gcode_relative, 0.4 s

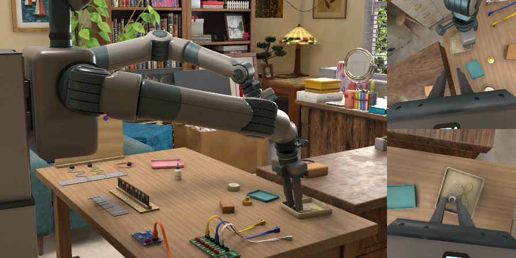R 774 -142 21, 21 2 -98, 10 -99 0, 32. L 799 18 221, 34 -35 -87, -93 1 -37, 32. Base. Camera -234 -1509 630, 41 89 -20, 91 -42 0

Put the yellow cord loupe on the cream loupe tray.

T1 G91 G1 X-0.6 Y-0.4 Z18.5
